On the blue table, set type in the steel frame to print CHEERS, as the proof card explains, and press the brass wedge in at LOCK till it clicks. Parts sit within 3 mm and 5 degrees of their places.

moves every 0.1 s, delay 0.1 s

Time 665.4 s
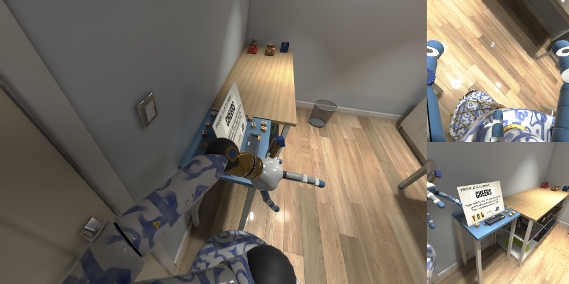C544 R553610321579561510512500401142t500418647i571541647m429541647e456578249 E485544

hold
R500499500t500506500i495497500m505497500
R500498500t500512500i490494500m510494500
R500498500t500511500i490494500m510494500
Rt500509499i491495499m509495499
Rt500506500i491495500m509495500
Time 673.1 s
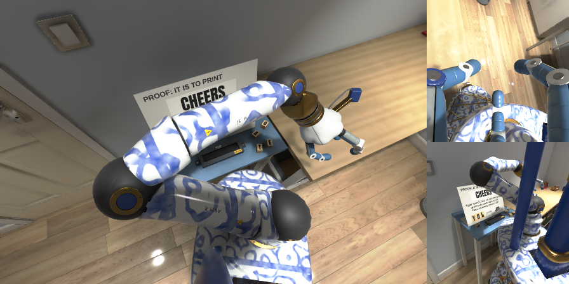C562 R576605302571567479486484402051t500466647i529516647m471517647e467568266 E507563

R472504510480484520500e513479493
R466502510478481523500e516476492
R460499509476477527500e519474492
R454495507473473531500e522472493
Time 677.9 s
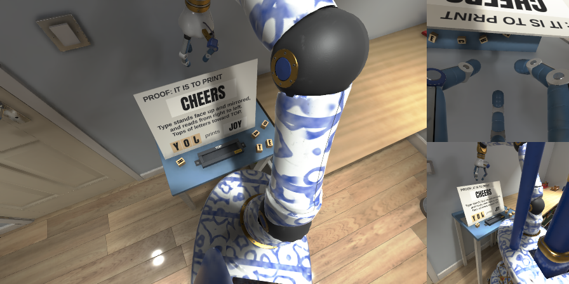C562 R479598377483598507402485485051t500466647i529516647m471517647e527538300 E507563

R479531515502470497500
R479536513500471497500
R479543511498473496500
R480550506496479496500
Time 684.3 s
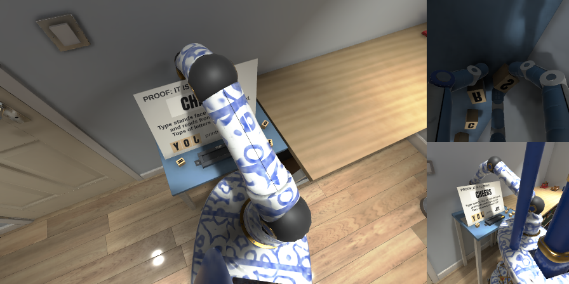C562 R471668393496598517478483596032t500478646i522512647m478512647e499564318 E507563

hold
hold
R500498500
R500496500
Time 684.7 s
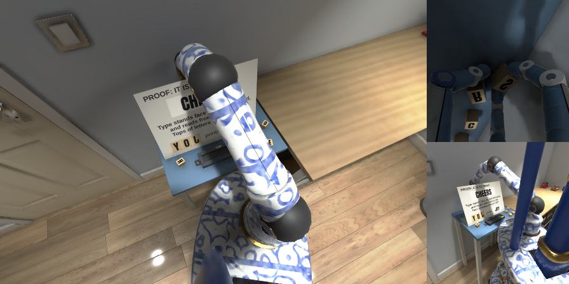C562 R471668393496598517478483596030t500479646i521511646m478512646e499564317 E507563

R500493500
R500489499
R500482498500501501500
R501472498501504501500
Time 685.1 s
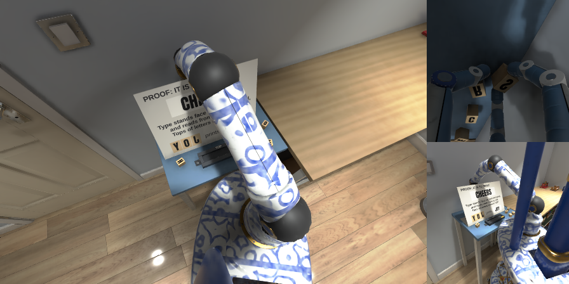C562 R471663393496598517479482596030t500480646i521511646m478512646e500561316 E507563

R502461495501508502500
R502451490501513503500
R502446487500518504500
R502444486500521505500
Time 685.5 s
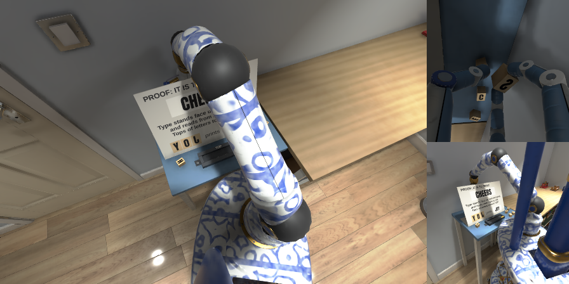C562 R472640389495598520502480598030t500480646i521511646m478512646e503551307 E507563

R502444485500522506500
R503445484500523505500
R502445483499524505500
R502448483499524504500
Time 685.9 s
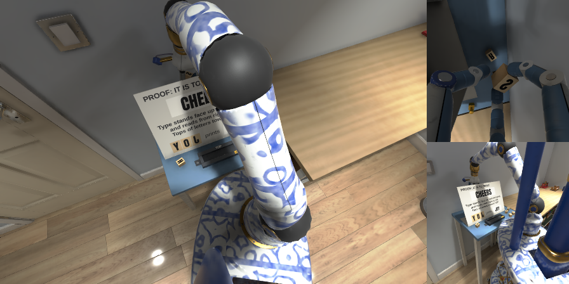C562 R473616382494597522536482591030t500480646i521511646m478512646e508541295 E507563

R503448480499525503500
R503450476498525503500
R505454470498524502500
R507459464499522500500
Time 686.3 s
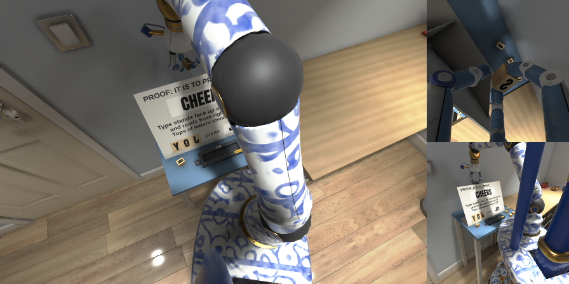C562 R475597372497598522564485575030t500480646i521511646m478512646e512535285 E507563

R508470460499520499500
R508484459498517498500
R508500459498513496500
R508515458498510495500
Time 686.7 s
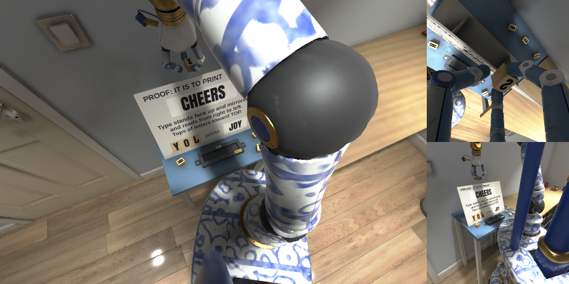C562 R478590354505598521581484557030t500480646i521511646m478512646e521530274 E507563

R509530459498508495500
R509541462497505495500
R508549466497503496500
R508551471
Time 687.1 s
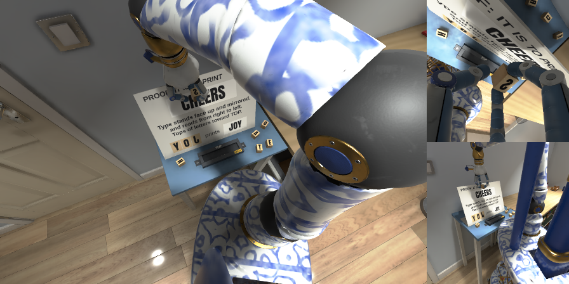C562 R483609336514598517584479550030t500480646i521511646m478512646e529528269 E507563

R508553473
R509554474500499500500
R509554476501498501500
R509554477501498502500
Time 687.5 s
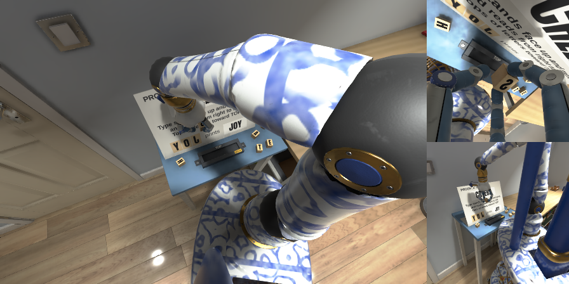C562 R487634325514597518583479551030t500480646i521511646m478512646e530528268 E507563

R509553479501498503500
R508551482502498503500e478504500
R506542487
R503532493501499501500
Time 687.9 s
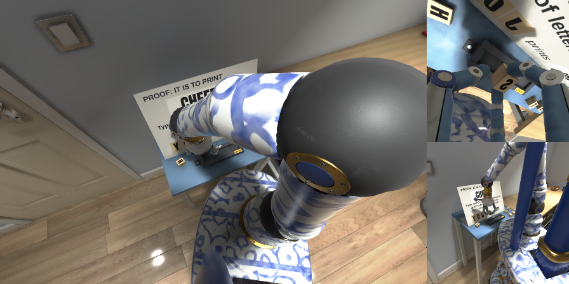C562 R490654319511597521583479552030t500480646i521511646m478512646e520529268 E507563

R502519497500499501500
R501507499
hold
hold
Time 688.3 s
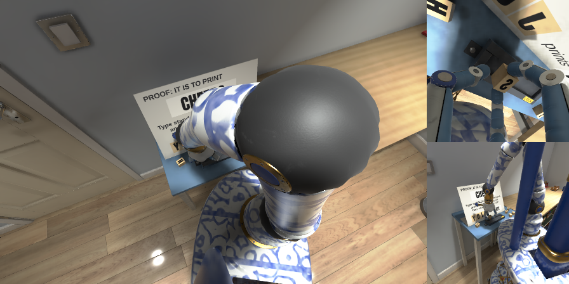C562 R491658318510597521582480553030t500480646i521511646m478512646e516531269 E507563

R500501500
R497504498
R495507497501501500500
R495508497501501499500
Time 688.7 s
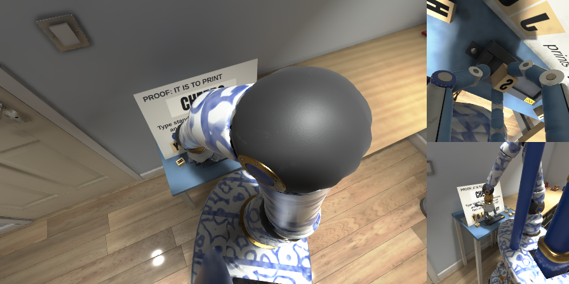C562 R489660317511597521583479552030t500480646i521511646m478512646e514531269 E507563

R498508498501501499500
R499506499
R499505499
R500503498
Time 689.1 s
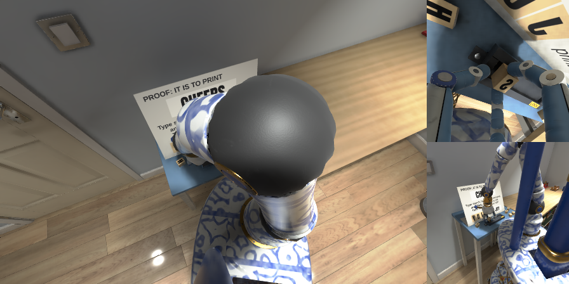C562 R489663317511597522583479551030t500480646i521511646m478512646e510533269 E507563

R500502497
R500501498498500499500
R499501500496500498500
R499501502494500497500
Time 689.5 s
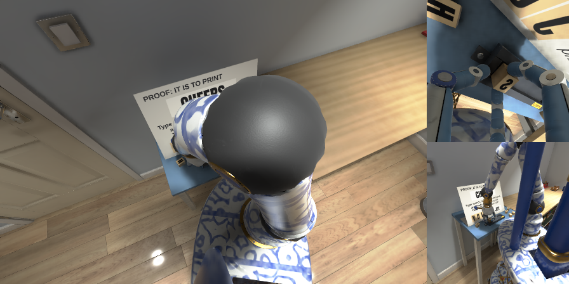C562 R489663316513597518583479552030t500480646i521511646m478512646e509533270 E507563

R498501503493500497500
R497501502494500498500
R498500501
R499500501499500500500
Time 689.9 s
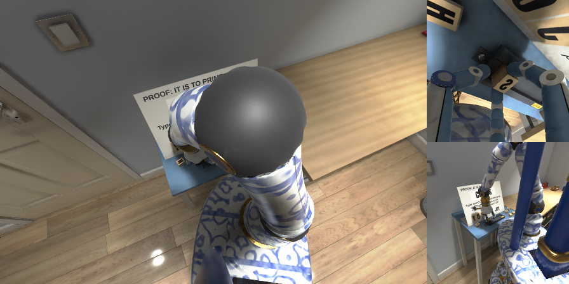C562 R488664316516598512582480554030t500480646i521511646m478512646e507535274 E507563

hold
R499500500
hold
hold
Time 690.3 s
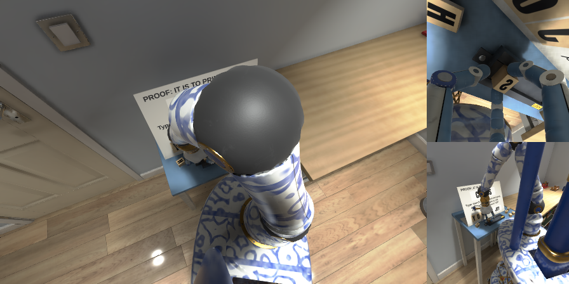C562 R488664316516598511582480554030t500480646i521511646m477512646e507535274 E507563

hold
R500501500
R500503500
hold
R500502500
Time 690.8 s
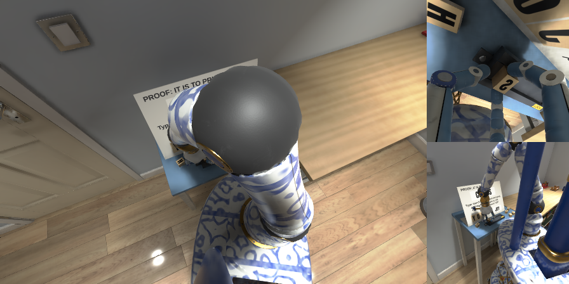C562 R488665316516598511582480554030t500480646i521511646m477512646e506535274 E507563

Rt500497500i500501499m501501499
R500500501t500491500i505504500m497503500
Rt500487501i508506501m494505501
Rm494505501
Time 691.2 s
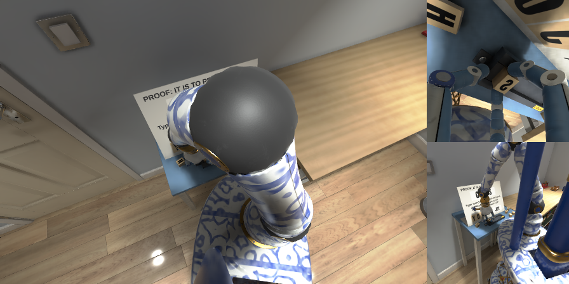C562 R488665317516598511582480554038t500474646i523513646m476513646e506535275 E507563

hold
hold
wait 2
R500499499
R500498500
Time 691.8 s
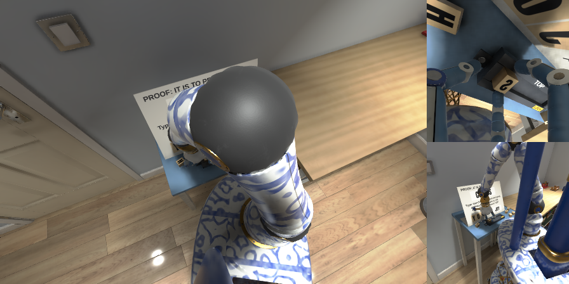C562 R488665317516598511582480554052t500466647i529517647m471517647e506535274 E507563

R500496500
R500493500
R501489500
R501484500
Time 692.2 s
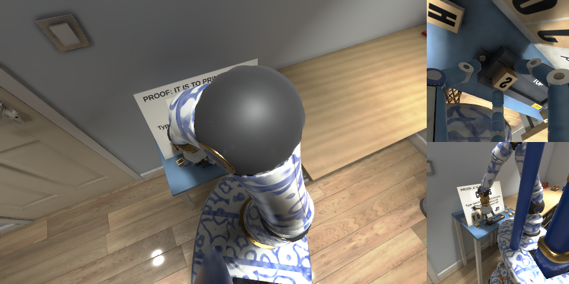C562 R488662317516598511582480554052t500466647i529517647m471517647e509534273 E507563

R499475502
R499466504500501500500
R498456509500503500500
R496448514500505499500
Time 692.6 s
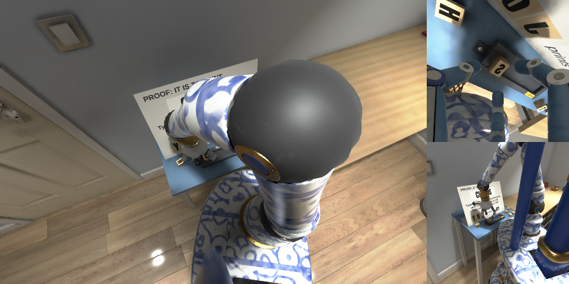C562 R487650318516598511583481553052t500466647i529517647m470517647e520530270 E507563

R495444518501505499500
R495444520501505500500
R496443522501505500500
R496445524502505500500
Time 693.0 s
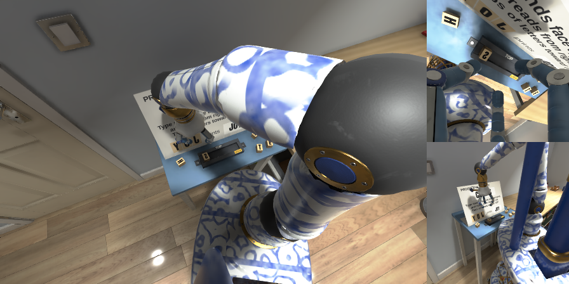C562 R485626326516598511586481547052t500466647i529517647m470517647e529528268 E507563

R495445527502503501500
R495448530502501502500
R495452536502498502500
R495457541502495502500
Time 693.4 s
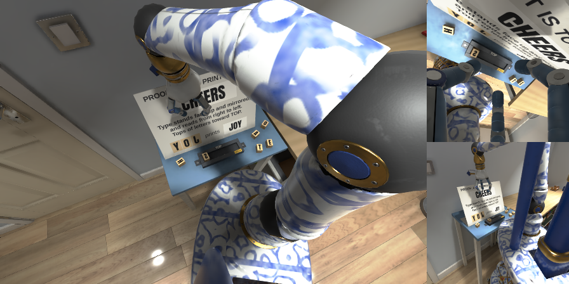C562 R483602338513598513588482544052t500466647i529517647m470517647e528528270 E507563

R495468546501491503500
R495479550500486502500
R496493551499480501500
R496506550498476500500
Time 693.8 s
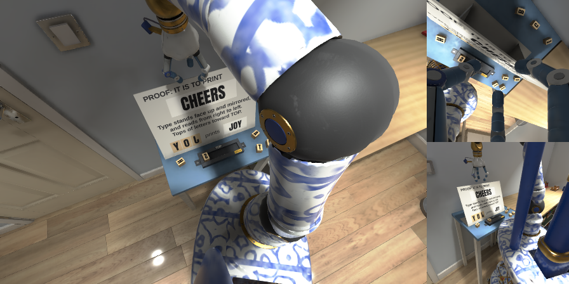C562 R480590360506599515578486561052t500466647i529517647m470517647e517532281 E507563

R497518545498473500500e478518534
R498526540498471499500
R500531534498469498500
R502534528497469498500
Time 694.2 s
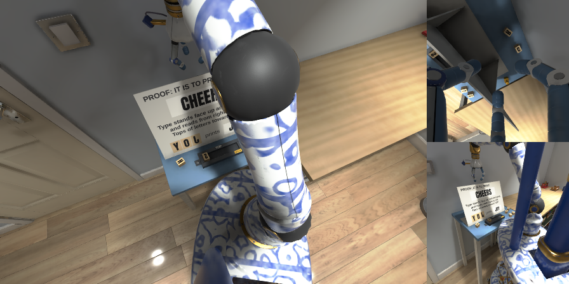C562 R479600378502599511545489588052t500466647i529517647m470517647e509540295 E507563

R503537523497469498500
R503538518497469498500
R504538514498470499500
R505539511498470499500
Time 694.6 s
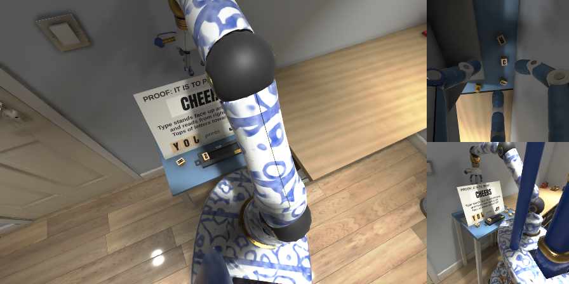C562 R480614385501600508506492600052t500466647i529517647m470517647e509546305 E507563

R506539508497469498500
R506540507497469498500
R507541505497470499500
R507542503498471499500
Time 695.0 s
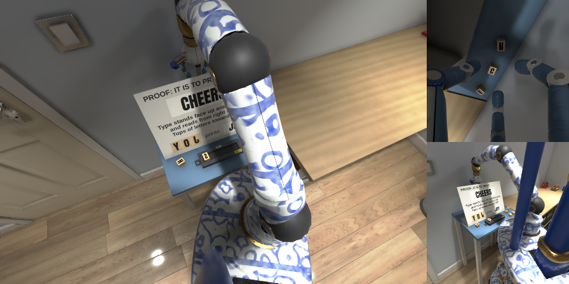C562 R482632388500600503460497592052t500466647i529517647m470517647e510552312 E507563

R506543502498473499500
R505542501498476500500
R504535501499484500500
R503526500499492500500
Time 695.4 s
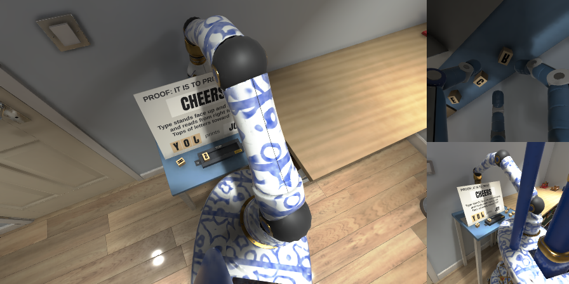C562 R485652389500600500428500569052t500466647i529517647m470517647e511557319 E507563

R501514499500497500500
hold
R500499499500500500500
hold
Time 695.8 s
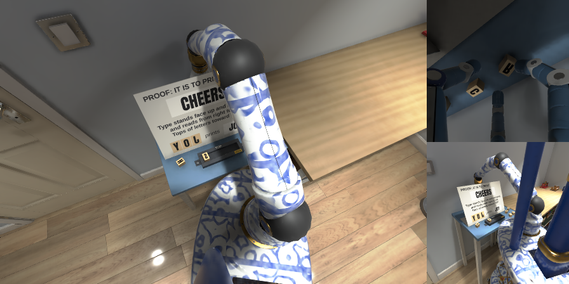C562 R485656389500600500426500567052t500466647i529517647m470517647e511558320 E507563

hold
R499506502
R497513503
R497518503
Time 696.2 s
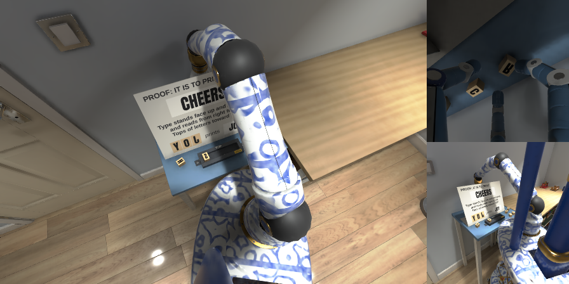C562 R485659390500600499426500567052t500466647i529517647m470517647e510560321 E507563

R497519502t500503500i498498500m503498500
R499517501t500503499i496497499m504497499
R499513500501500500500t500502500i498499500m502499500
R500509500t500506500i496498500m504497500
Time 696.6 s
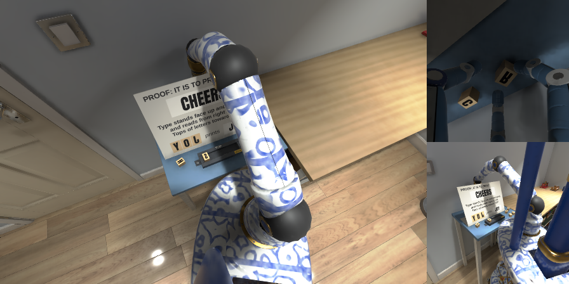C562 R484665390500600500426500567046t500469646i527515646m473515646e509564323 E507563

R500505500t500509500i496498500m504498500
R500502500t500505500
Rt500505500i496498500m504498500
Ri496498500m504498500
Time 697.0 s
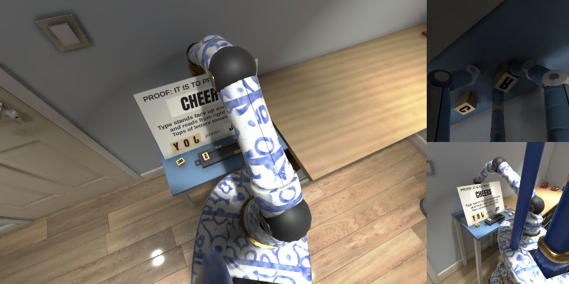C562 R484667390500600500426500567036t500476646i523513646m477514646e509564324 E507563

Rt500499500i499499500m502499500
Rt500501499i497498498m504498498
hold
Rt500504499i495498498m504498498
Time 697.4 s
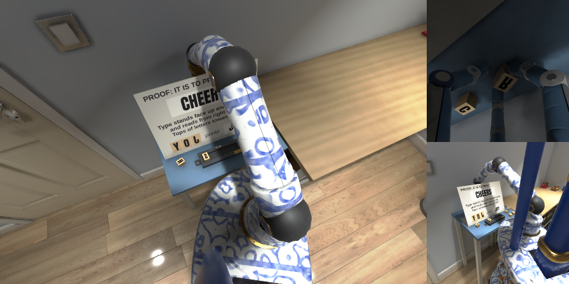C562 R484667390500600500426500567031t500478646i522511646m479511646e509564324 E507563

R501499500i496499499
R501496500
R500492500m504499499e497497497
R500489500
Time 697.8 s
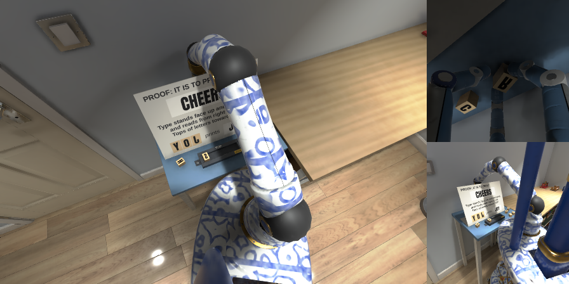C562 R484666390500600500426500567029t500481645i522511646m479511646e508564323 E507563

R499482500500502500500i496499499
R500472500500504500500
R500460499499507500500
R499449497499512500500
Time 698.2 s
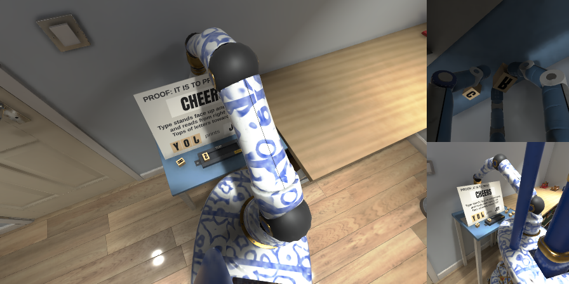C562 R484654390500600500430500571029t500481645i522511646m479511646e510559320 E507563

R498442496499515500500
R498439495499515500500
R499439494498514500500
R500439492498511499500
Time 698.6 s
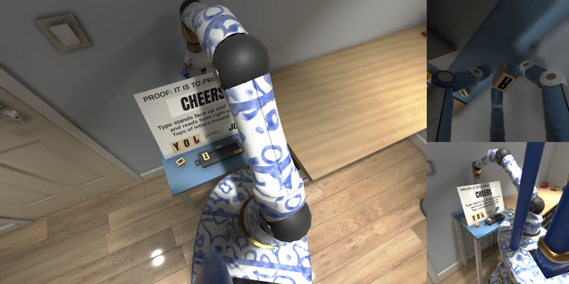C562 R483625388500600498448501586029t500481645i521511646m479511646e511552313 E507563

R501439488499507499500
R502441484
R504444478499497499500
R506448471499491499500
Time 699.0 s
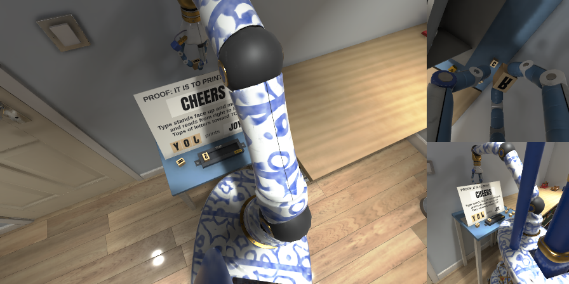C562 R484602381501600498450502587029t500481645i521511646m479511646e514545307 E507563

R509456463499485499500
R512467457499481499500
R512482454498478499500
R512496453497475498500
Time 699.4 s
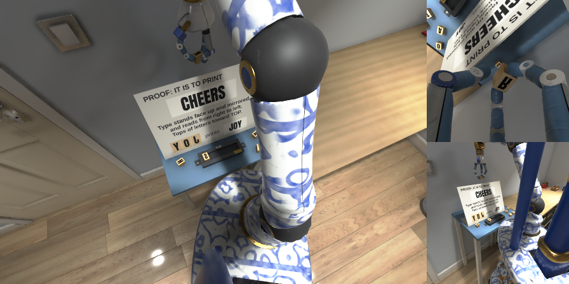C562 R489588364502600499429502570029t500481645i521511646m479511646e522534291 E507563

R513511456496474498500
R512524460496473498500
R510535463496473498500
R509542468496474499500
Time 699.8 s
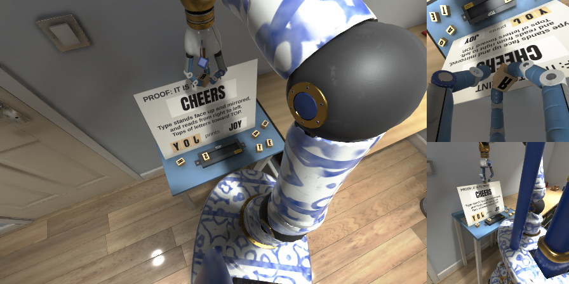C562 R494597346506600496407507537029t500481645i521511646m479511646e530529277 E507563

R508548473497475500500
R508551476498477501500
R508552478500478502500
R508554479502478503500
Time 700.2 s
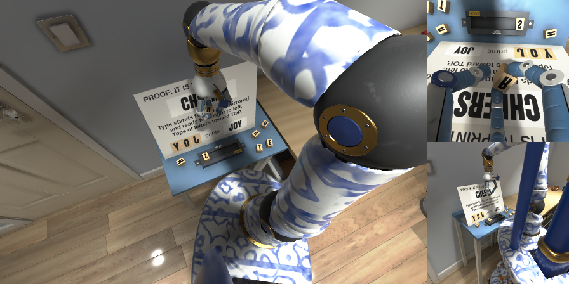C562 R498620335506600496400506501029t500481645i521511646m479511646e533528272 E507563

R508553479504480503500
R509554479506481504500
R508552481507482504500
R508550484506485504500
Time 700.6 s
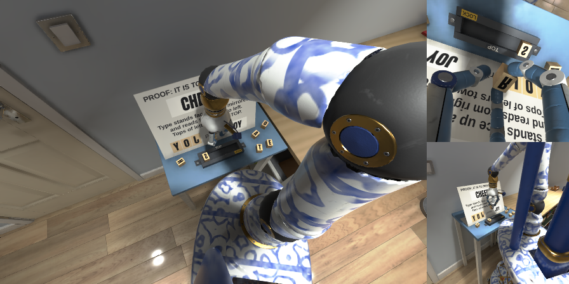C562 R501644326501600505404502473029t500481645i521511646m479511646e533527271 E507563

R506543488505489503500
R504533493504494502500
R501519497
R500507499
